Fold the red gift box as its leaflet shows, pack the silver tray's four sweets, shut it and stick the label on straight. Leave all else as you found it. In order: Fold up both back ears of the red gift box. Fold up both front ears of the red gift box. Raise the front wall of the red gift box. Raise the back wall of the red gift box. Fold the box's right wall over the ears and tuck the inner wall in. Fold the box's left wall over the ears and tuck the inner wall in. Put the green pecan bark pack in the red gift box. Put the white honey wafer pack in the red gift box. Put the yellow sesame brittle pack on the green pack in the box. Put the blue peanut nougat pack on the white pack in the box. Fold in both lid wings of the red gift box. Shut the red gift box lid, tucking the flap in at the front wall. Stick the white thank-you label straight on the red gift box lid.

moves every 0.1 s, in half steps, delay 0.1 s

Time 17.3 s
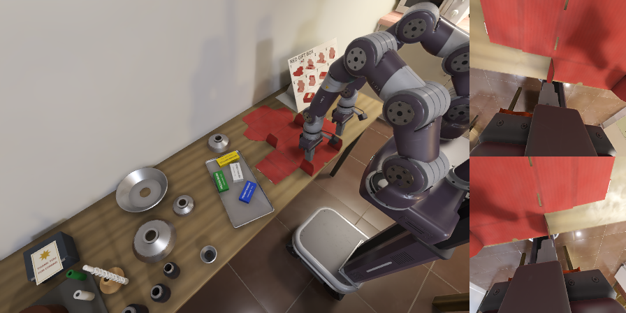C552 R623688431513598486575500566018e634566426 L580688394514598485580498560018e583566382

R404516513512500512540 L504500498512576488540
R394522511514500514540 L504502498510578488540
R396536507514500512534 L504502496510578488536
R404548503512500510500 L504500496512578488500
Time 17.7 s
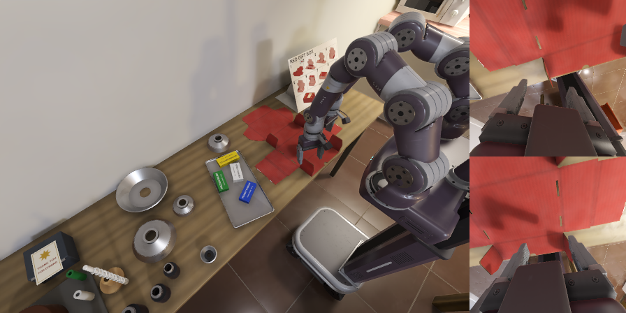C552 R602693434506600495575499566092e625573422 L581688394514598484599488509094e584566383

R418556499508502510500 L504500498512578486500
R434558499506500510500 L504502498512578486500
R460558499504500506500 L506506498512578488500
R484552498504500504500 L506512498512576488500
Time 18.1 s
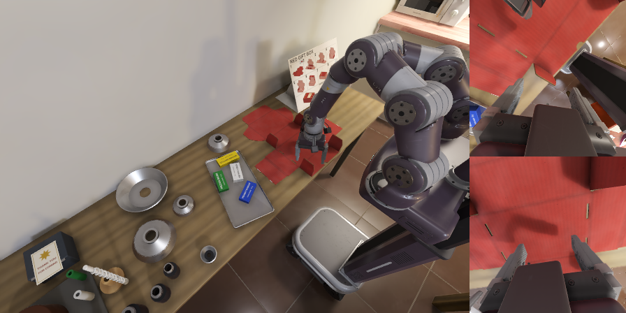C552 R588705434502600499575499566092e617586421 L581689393514598485586480453094e584567382

R498538498 L504528498508562490500
R502524498 L504548496506544494500
R500514500 L504560498504522498500
R502512500 L502560500502508498500
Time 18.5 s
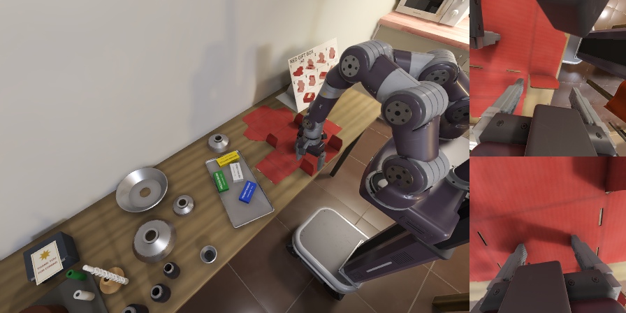C552 R588710434500600500575500566091e616590421 L582698393514598484565479427094e583574386

R502516500 L500554500
R502518500 L500542500
R502520500 L500524500
R502522500
